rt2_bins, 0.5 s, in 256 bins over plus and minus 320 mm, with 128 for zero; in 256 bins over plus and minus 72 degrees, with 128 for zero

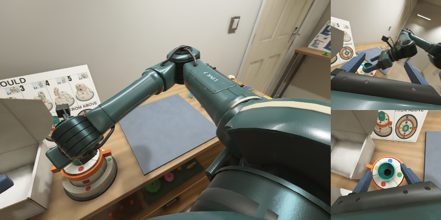R 453 -54 150, 62 7 -78, 13 -99 1, 79. L 390 60 278, 18 -98 -7, -96 -19 18, 110. Base. Camera 90 -60 515, 55 -54 -64, -70 -71 0

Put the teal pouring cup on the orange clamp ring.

0 108 125 160 128 128 128 1 128 128 128 128 128 128 0 128 128 128
